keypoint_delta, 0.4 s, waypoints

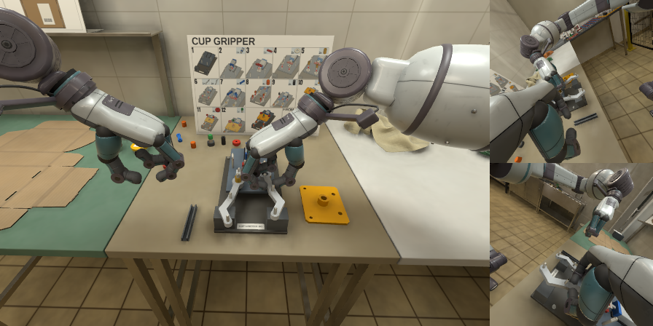R 50 330 357, -6 99 -9, -99 -7 -11, 1, tips 24 42 133, 27 71 135, 9 56 78. L -177 280 322, 0 100 0, -99 0 -15, 12, tips 24 -36 133, 26 -81 135, 9 -55 93. Base. Camera 393, 0 60 80, 100 0 0

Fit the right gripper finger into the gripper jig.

R497501499499500500508501500t502509496i502490495m500500500 L500500500499499500499500500t500501500i500500500m500500500 B500500500
